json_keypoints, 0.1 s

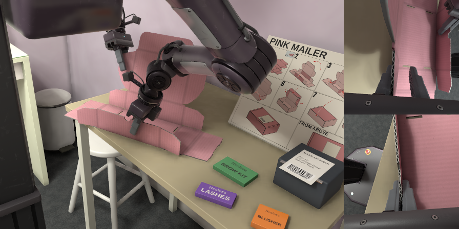R 281 93 37, -16 33 -93, 91 42 0, 3. L 385 316 148, -5 -54 -84, -86 -40 31, 26. Base. Camera -184 -638 551, 57 68 -47, 78 -62 5
{"right": {"points": [299.3, 53.0, 148.9, 270.3, 88.3, 37.4, 290.9, 97.9, 37.4]}, "left": {"points": [391.0, 380.3, 249.2, 365.4, 306.5, 155.3, 404.7, 324.7, 141.4]}, "base": [0.0, 0.0, 0.000]}

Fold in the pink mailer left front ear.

{"right": {"points": [299.5, 53.0, 148.8, 271.7, 88.9, 37.2, 290.2, 97.5, 37.2]}, "left": {"points": [390.2, 382.5, 249.3, 364.7, 308.7, 155.3, 404.0, 326.9, 141.4]}}
